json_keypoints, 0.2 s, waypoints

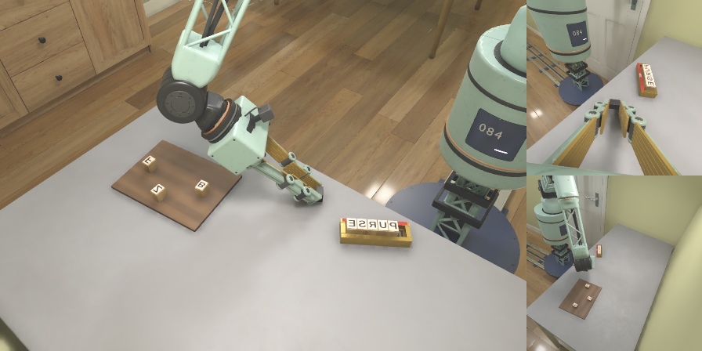R 598 -258 31, -38 60 -71, 84 54 0, 25. Base. Camera 1120 47 730, -52 -43 -74, -62 78 -2
{"arm": {"points": [643.8, -329.6, 115.6, 579.4, -270.1, 30.6, 617.0, -246.1, 30.7]}, "base": [0.0, 0.0, 0.000]}

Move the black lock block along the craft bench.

{"arm": {"points": [643.5, -329.8, 127.6, 584.8, -266.6, 42.7, 611.7, -249.6, 42.7]}, "base": [0.1, 0.1, 0.000]}
